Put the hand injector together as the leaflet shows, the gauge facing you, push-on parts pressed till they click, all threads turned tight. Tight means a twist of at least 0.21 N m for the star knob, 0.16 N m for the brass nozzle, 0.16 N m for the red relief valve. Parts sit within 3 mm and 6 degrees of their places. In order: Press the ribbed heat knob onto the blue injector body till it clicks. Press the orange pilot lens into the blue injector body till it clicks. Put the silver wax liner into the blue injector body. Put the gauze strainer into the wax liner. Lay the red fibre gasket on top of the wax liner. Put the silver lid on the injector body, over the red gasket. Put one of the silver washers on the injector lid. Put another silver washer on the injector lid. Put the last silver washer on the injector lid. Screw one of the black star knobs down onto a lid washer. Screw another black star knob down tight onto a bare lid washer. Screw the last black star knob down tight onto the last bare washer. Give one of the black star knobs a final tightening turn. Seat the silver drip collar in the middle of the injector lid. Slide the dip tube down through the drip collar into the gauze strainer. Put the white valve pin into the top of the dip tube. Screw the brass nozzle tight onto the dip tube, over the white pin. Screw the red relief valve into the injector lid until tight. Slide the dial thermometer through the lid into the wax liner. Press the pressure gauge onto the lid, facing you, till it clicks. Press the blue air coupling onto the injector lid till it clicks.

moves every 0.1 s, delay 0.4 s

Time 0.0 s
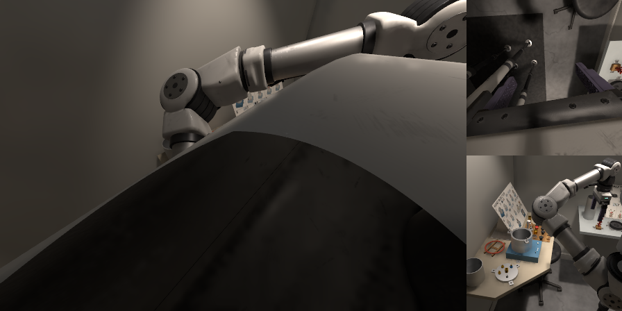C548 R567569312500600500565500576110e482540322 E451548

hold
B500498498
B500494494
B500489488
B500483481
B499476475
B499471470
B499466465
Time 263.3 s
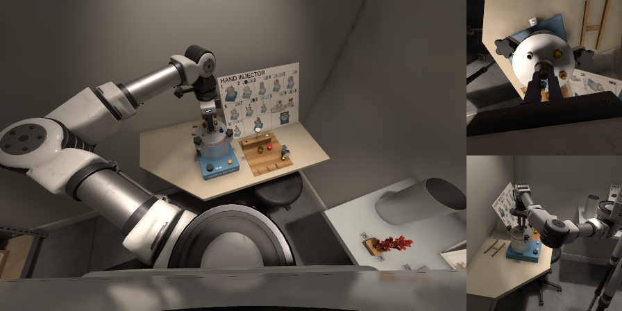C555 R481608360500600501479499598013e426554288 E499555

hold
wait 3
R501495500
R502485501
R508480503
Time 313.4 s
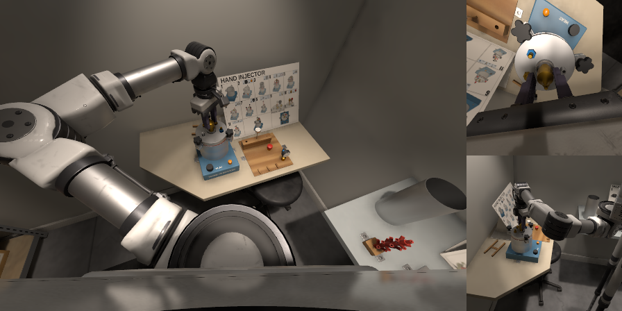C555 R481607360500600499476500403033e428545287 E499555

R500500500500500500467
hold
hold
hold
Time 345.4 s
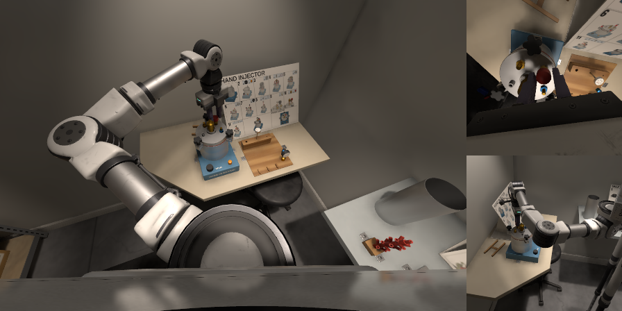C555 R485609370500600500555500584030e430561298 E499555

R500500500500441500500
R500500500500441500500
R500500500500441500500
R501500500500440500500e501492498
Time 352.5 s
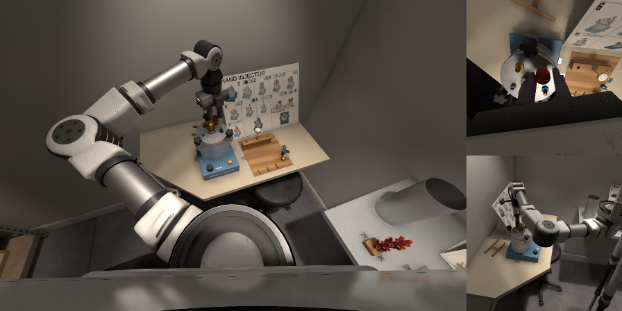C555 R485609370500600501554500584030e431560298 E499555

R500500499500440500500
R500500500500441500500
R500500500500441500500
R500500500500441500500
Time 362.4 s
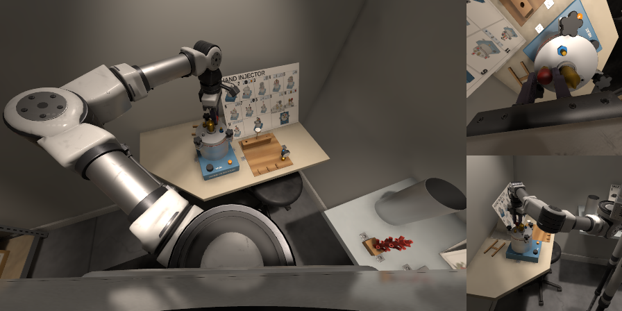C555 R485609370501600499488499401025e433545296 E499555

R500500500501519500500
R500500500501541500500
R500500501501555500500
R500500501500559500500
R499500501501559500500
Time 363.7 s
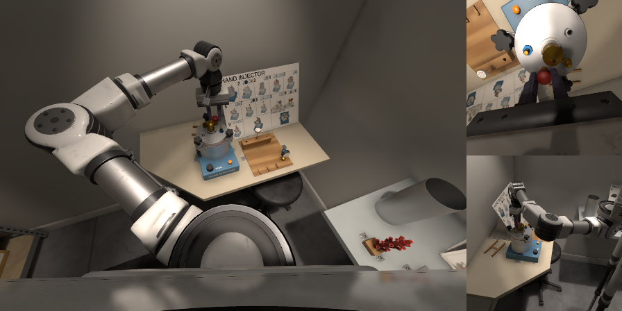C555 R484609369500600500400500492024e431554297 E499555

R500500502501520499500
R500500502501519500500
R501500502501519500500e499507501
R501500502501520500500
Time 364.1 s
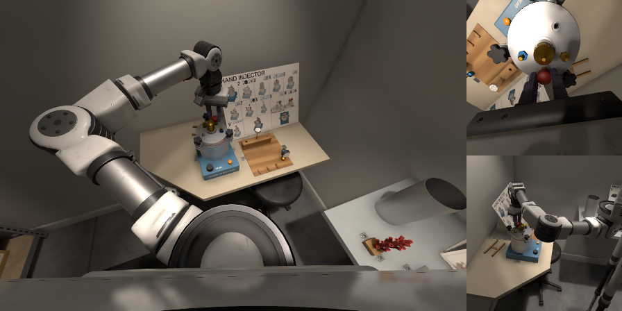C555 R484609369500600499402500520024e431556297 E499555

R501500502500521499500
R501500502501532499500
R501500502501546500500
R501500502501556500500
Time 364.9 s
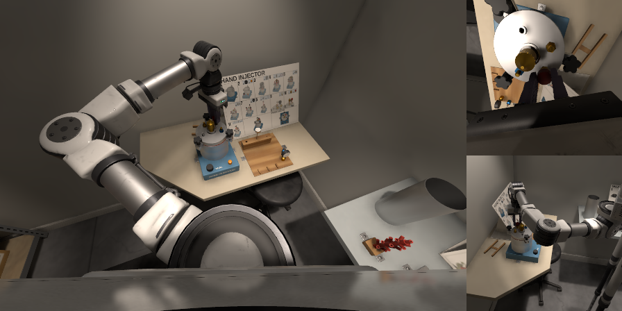C555 R484609370500600500445500584024e430560298 E499555

R501500501501559500500
R501500501500559500500
R501500501500560499500
R502500501500560499500e500499500
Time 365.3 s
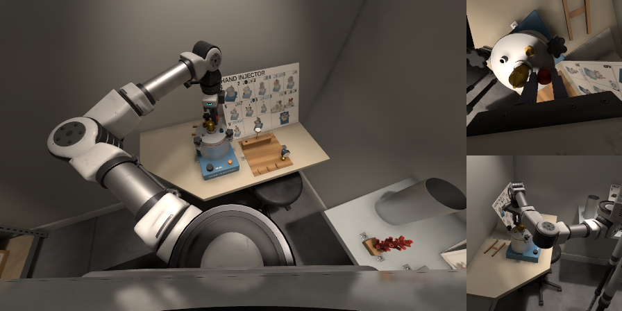C555 R484610370500600500525500597024e430564299 E499555

R501500500500560500500e500494499
R501500500501559500500
R501500500500558500500
R501500500500541500500
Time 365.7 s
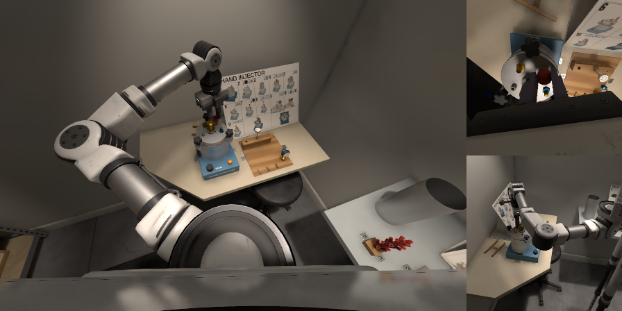C555 R484610370500600500593500537024e430565299 E499555

R500500500500493500500
hold
hold
hold
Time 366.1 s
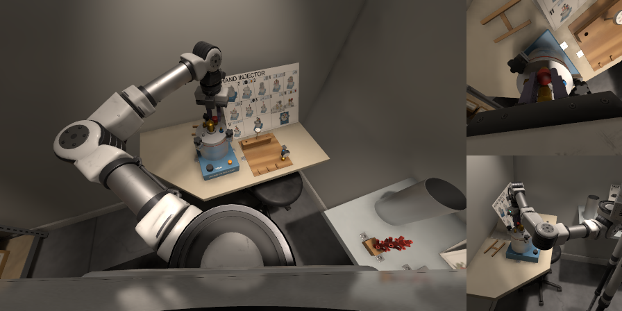C555 R485610370500600500594500465024e430566299 E499555

hold
R500500500500504500500
R500500500500509500500
R500500500500513500500
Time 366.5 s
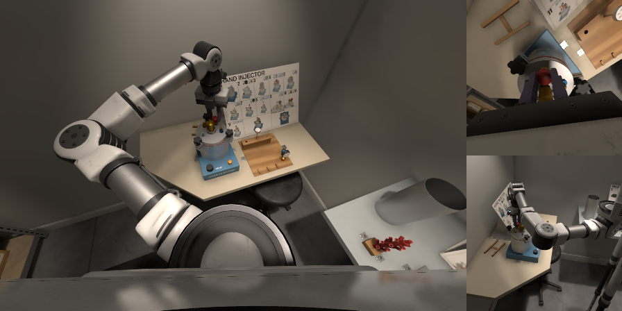C555 R485610370500600500598500483024e430565299 E499555

R500500500500514500500
R500500499500514500500
R500500499500513500500
R500500500500509500500
hold
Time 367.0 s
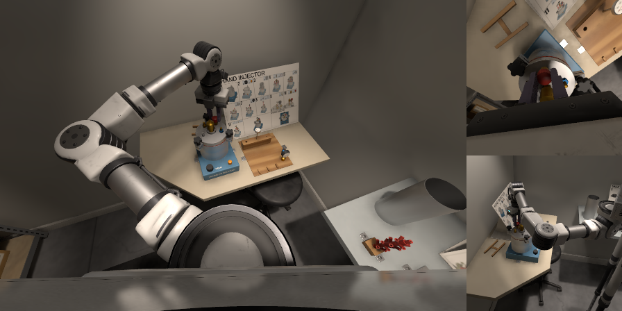C555 R485610370500600500595500470024e430565299 E499555

hold
R500500500500501500512
hold
hold
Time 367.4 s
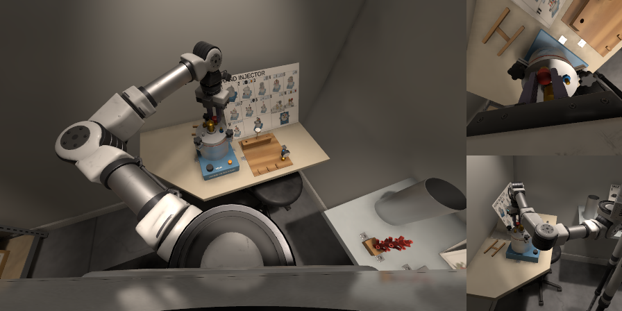C555 R485610370500600500591500459024e430566299 E499555

hold
R500498500
R500488500
R501477500
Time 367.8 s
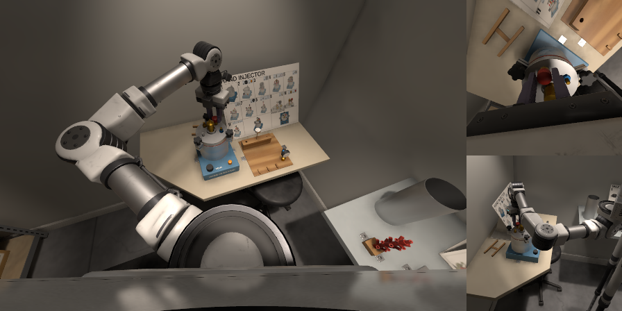C555 R485610370500600500591500459036e430566299 E499555

R506476501
R512482502500499500500
R521491503500497500500
R529498504500496500500
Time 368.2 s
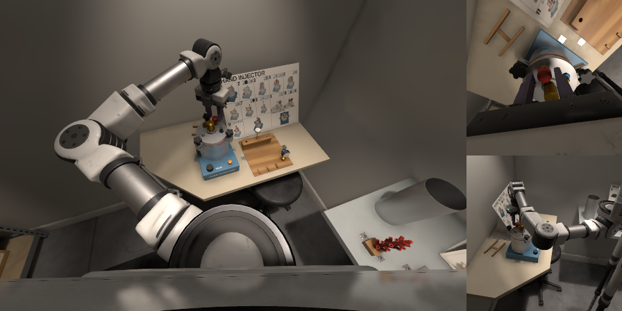C555 R485604370501600500591500458036e431563299 E499555

R537507505500495500500
R543514506500494500500
R547520507500493500500
R548524507500493500500
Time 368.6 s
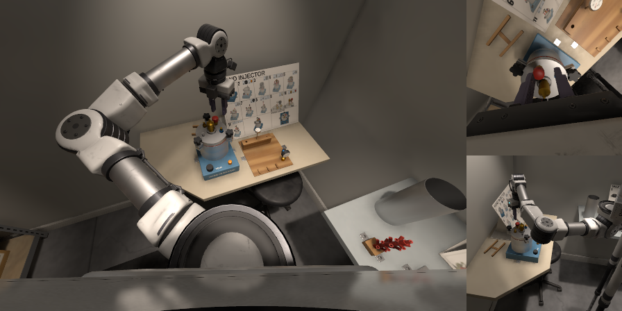C555 R494601371500600500592500462036e435560304 E499555

R547526507500494500500
R545527507500494500500
R541528506500495500500
R537528505500495499500
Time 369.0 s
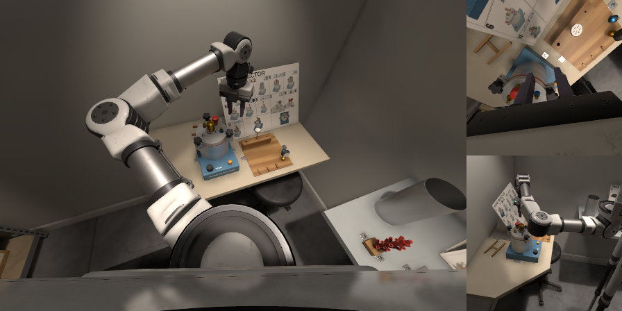C555 R513609374500600500596500471036e444562314 E499555

R527526504
R517523502501498500500
R507514501501499500500
hold
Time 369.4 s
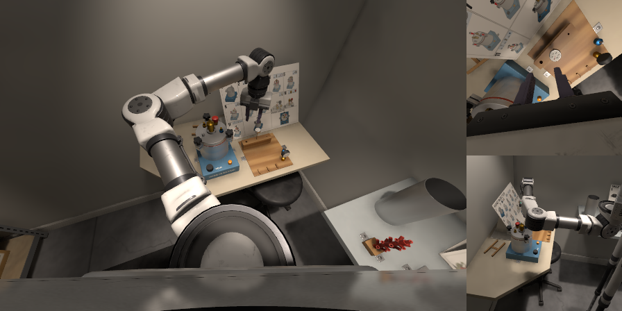C555 R529621377500600499598500478036e455566323 E499555

R500500500
hold
hold
R500508500
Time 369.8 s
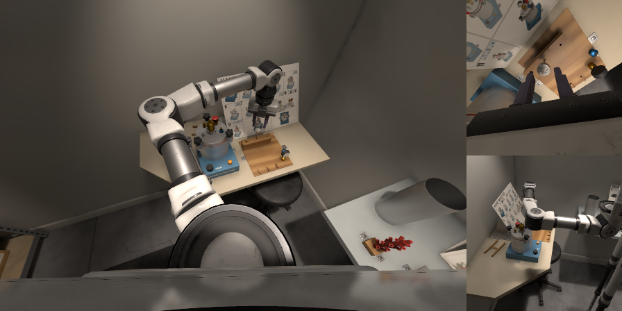C555 R532625377500600500598500479036e458569325 E499555

R500516499
R500519499
R500516500
R500509500
hold
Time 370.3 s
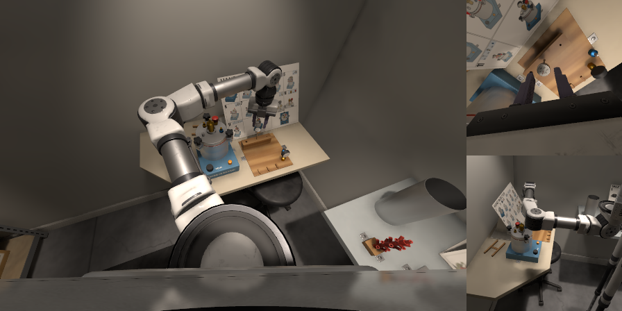C555 R532628377500600500598500479036e458571326 E499555

hold
hold
R500500500500500500464
hold
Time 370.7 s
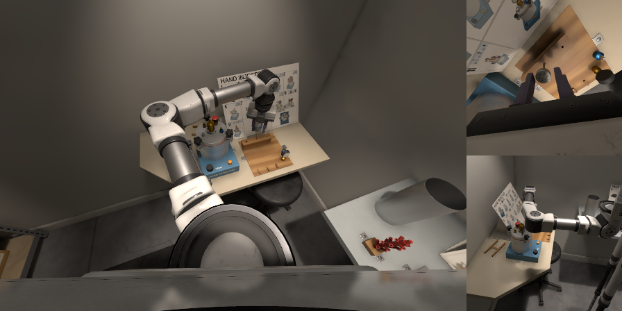C555 R532633377500600500598500479036e458573325 E499555

hold
hold
hold
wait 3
R500484500
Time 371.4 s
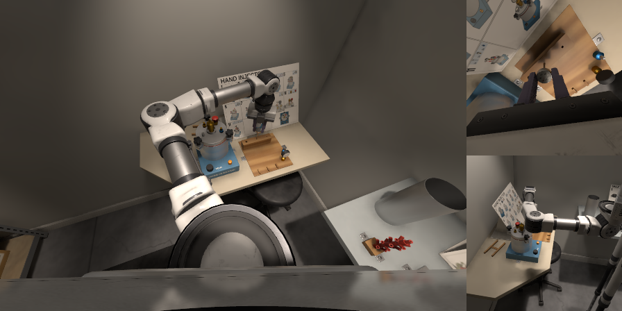C555 R532633377500600500598500479026e458573325 E499555

R499466500
R498451500e501479499
R496447498
R490446496
R482448493
R474452490
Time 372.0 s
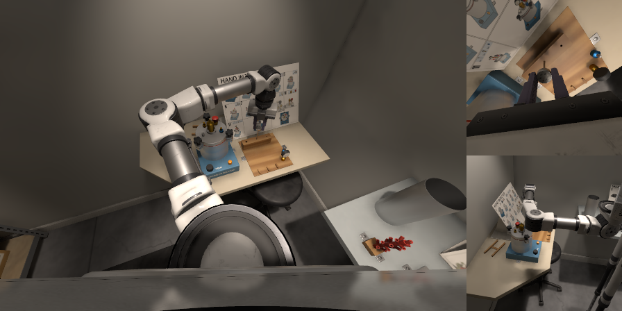C555 R532621377500600500598500479026e458567325 E499555

R468456487e480467477
R463461485e476467472
R459464484
R456468483
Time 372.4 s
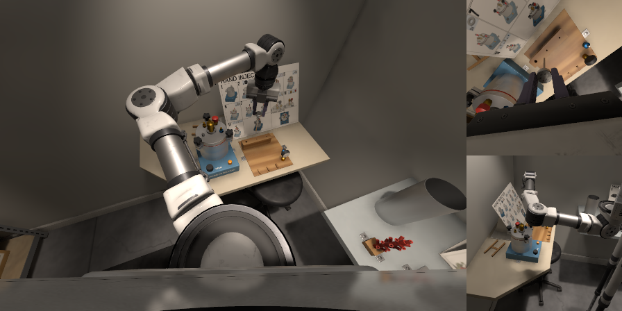C555 R525600374501600501598500479026e454557321 E499555

R455470483499500501500
R455470482
R455471482
R455474482
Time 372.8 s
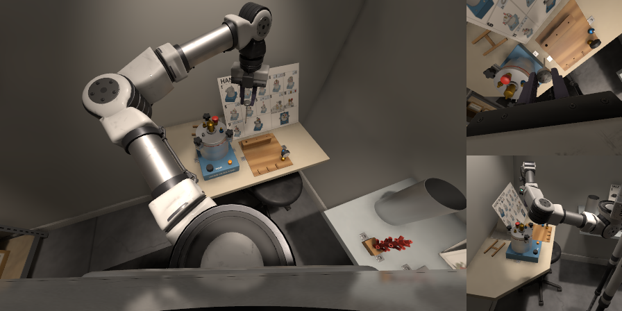C555 R511587369501600501598500479026e443548309 E499555

R455478483
R460487485
R467496487e485501475
R475508490e488498476
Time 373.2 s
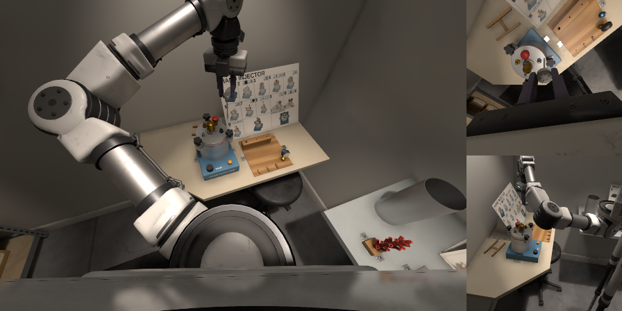C555 R491574360500600500598500479026e434545297 E499555

R481516493e491496478
R488523496e492502484
R494524498e493508492
R498517499e496507497
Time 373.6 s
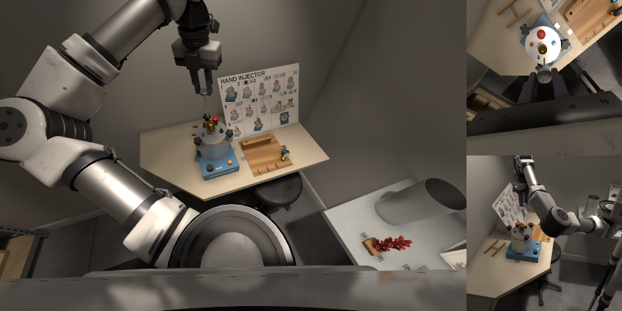C555 R477571355500600500598500479026e428545286 E499555

hold
R500501500
hold
hold
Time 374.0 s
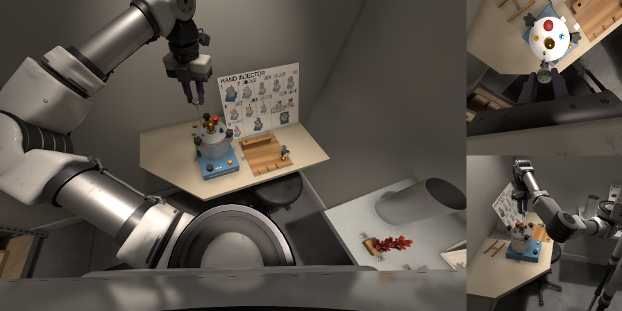C555 R474579353500600500598500479026e425546282 E499555

R500501500
R501503501499500499500
R501505501
R500505501
R500505500
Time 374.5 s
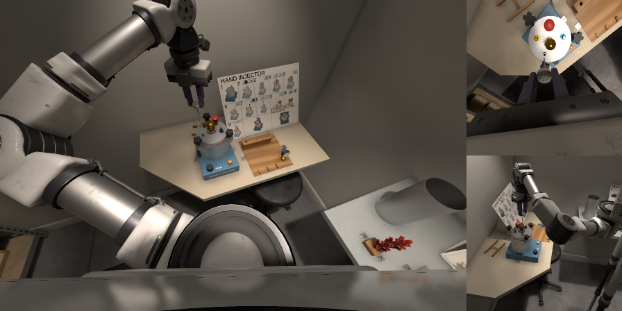C555 R474580354500600500598500479026e425546282 E499555

R500506499
R500507500
R500506500
R500506500
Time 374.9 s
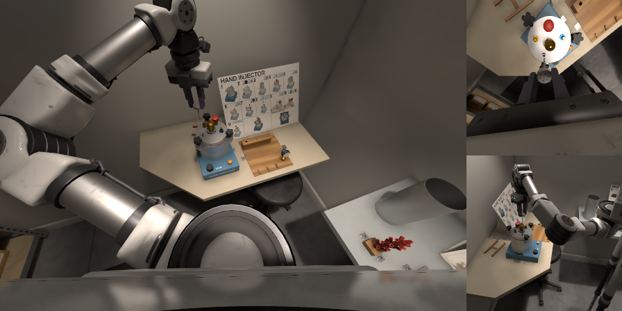C555 R474582354501600499598499479026e425547282 E499555

R500506500
R500506500
R500506500
R500506500
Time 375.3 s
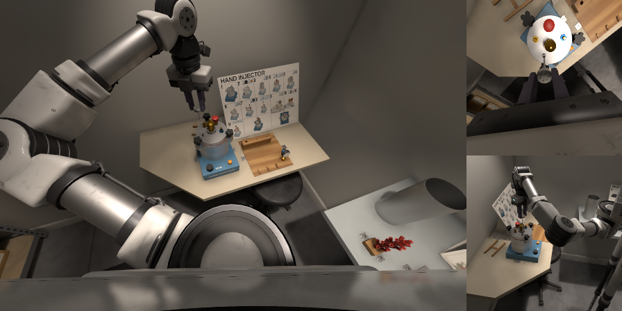C555 R474584354501600499598499479026e425549282 E499555

R500506500
R500506500
R500506500
R500505500
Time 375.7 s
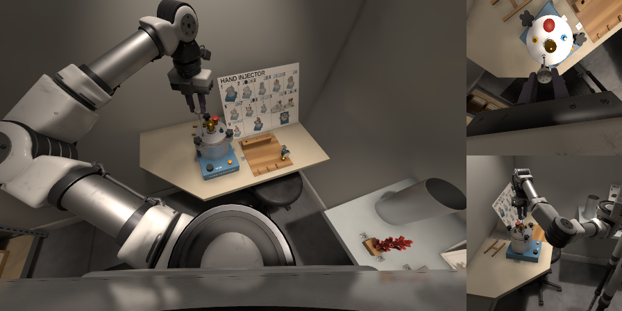C555 R474587354501600499598499479026e424550282 E499555

hold
hold
hold
R500515500
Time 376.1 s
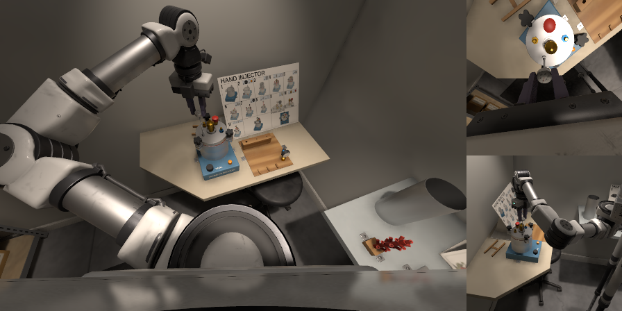C555 R474589354500600499598499479026e424551282 E499555

R500531500
R500543500
R500543500
R500535500
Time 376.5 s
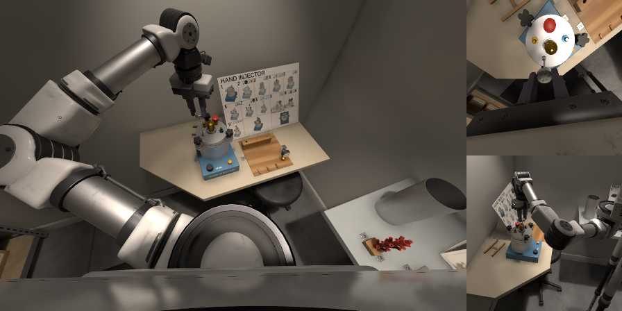C555 R474590354501600499598499479026e423552282 E499555

R500525501
R500513501
hold
hold
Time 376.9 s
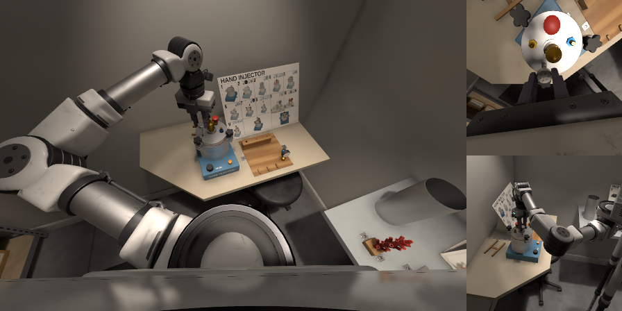C555 R474606354501600499598499479026e421560282 E499555

R501500501
hold
R501500501500500500510
R501500501500500500506
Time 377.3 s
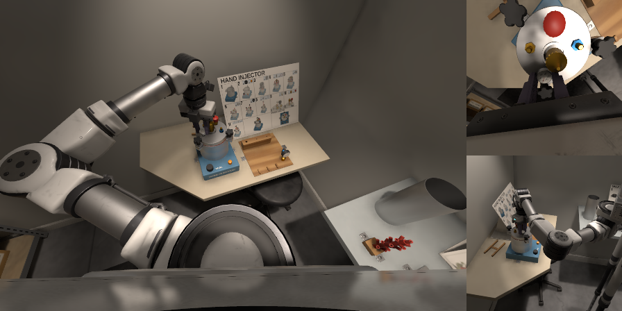C555 R474611354500600499598499479026e421562282 E499555

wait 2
R500493500
R501480499500499499500
R506474497500495500500
R513477494500491500500
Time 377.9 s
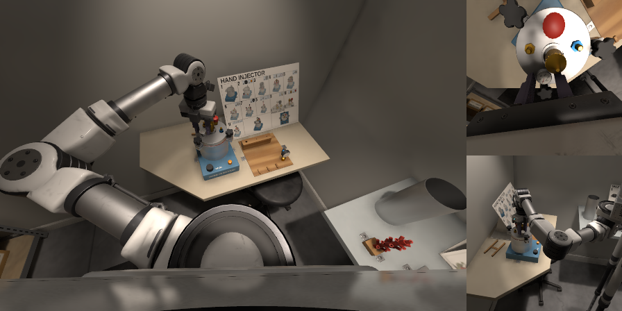C555 R474611354500600499598499479032e421562282 E499555

R523485491500485500500
R533493489500478500500
R542501487500471500500
R549509486500467500500e514482518
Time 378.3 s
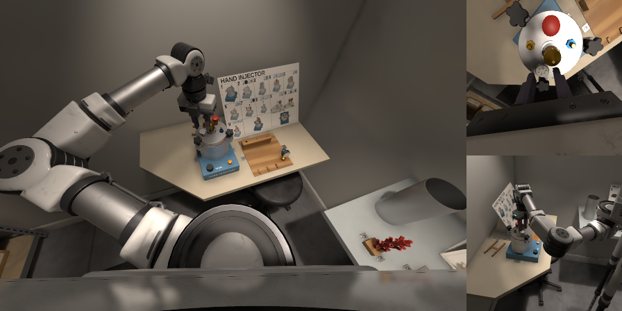C555 R476603353501600499599499485032e422558282 E499555

R552515488500464500500
R553518490500463500500
R554520492500463500500
R554520495500463500500
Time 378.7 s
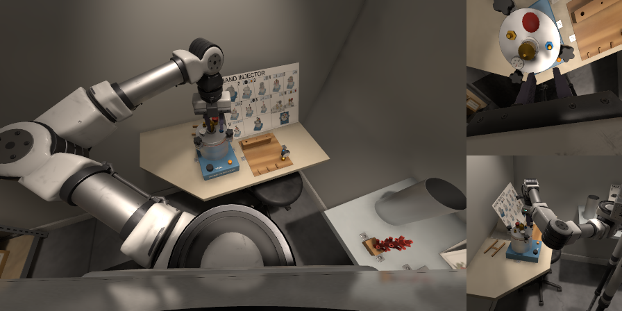C555 R492603348501600499597499522032e426551287 E499555

R554520498500463499500e531500538
R554519501501463499500e533510541
R554520503501463499500e537509540
R553520506500463500500
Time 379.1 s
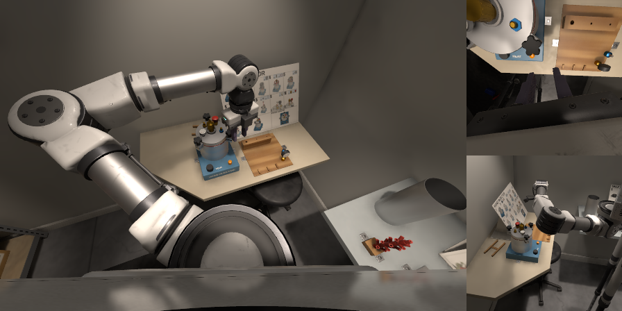C555 R517612345500600499569500572032e436545300 E499555

R552520508500463500500
R552521510500464500500
R550523512501466500500
R545524513501469500500
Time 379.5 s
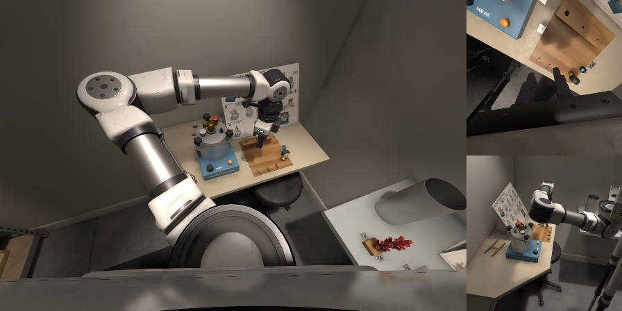C555 R538620347500600500525500597032e451548316 E499555

R536524512501475500500
R524523508500483499500
R513518505500490499500
R505509503
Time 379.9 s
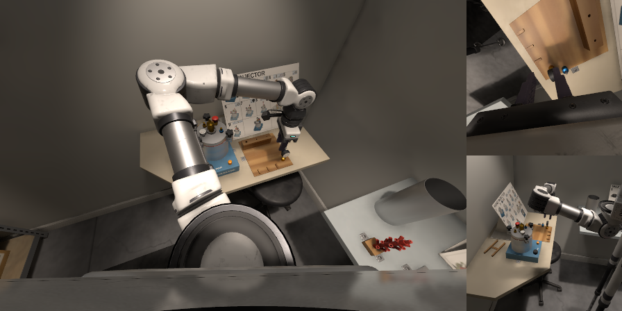C555 R558629351499600500479500598032e471549328 E499555

R501502501501499500500
hold
hold
R501508500500501500496
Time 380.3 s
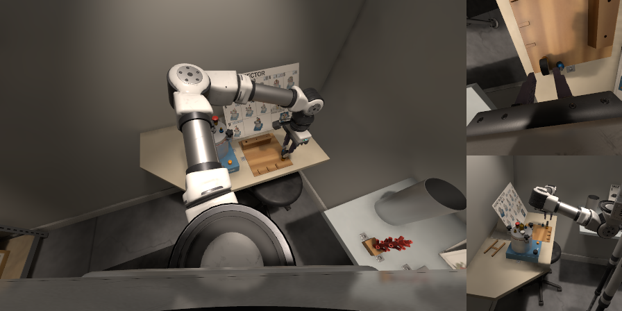C555 R563635353500600500467500595032e478553332 E499555

R502516501
R501521501
R500520500
R500518499
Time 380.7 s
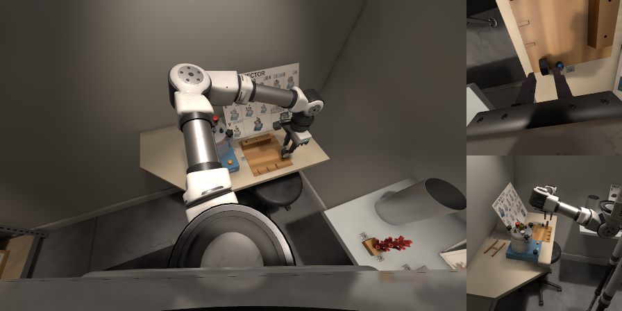C555 R563637353500600500468500595032e479553332 E499555

R500515500
R500509500
hold
hold
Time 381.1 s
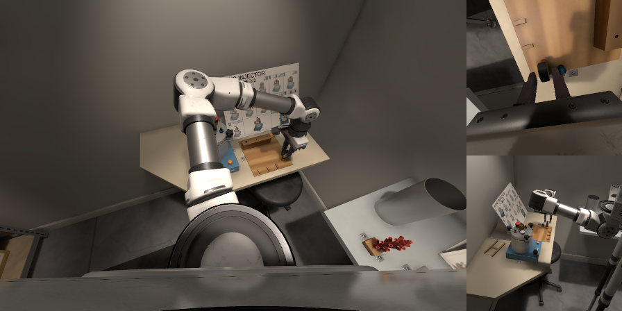C555 R563645353500600500468500595028e480558333 E499555

R500500500500500500471
hold
hold
hold
hold
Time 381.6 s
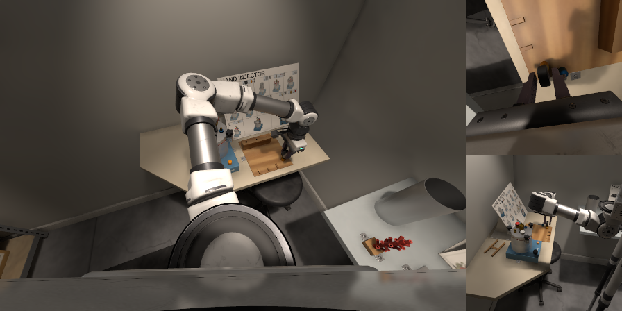C555 R563646353500600500468500595028e480559334 E499555

hold
hold
hold
R499484500
R497467501
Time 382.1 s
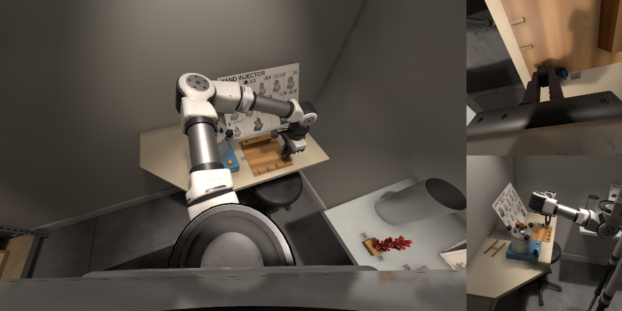C555 R563646353500600500468500595015e480559334 E499555

R491454502
R485452502
R475454504
R467457505e468488483
R460462506e462500483
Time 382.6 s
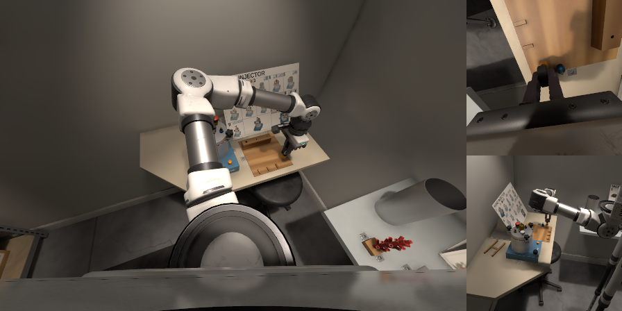C555 R562636354500600500468500595015e477553332 E499555

R457466506e462499480
R454471507
R452473508
R450474508
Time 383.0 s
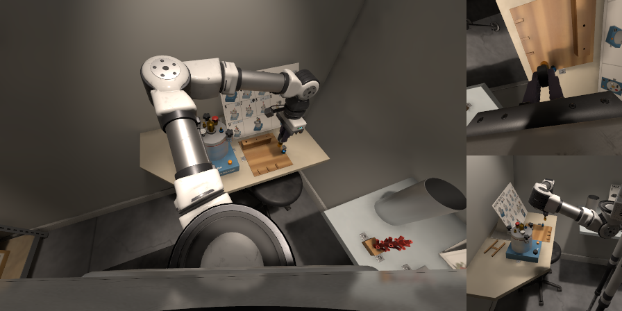C555 R547616356500600500468500595015e465548325 E499555

R450475508500499500500
R451476507
R451475507
R451475507
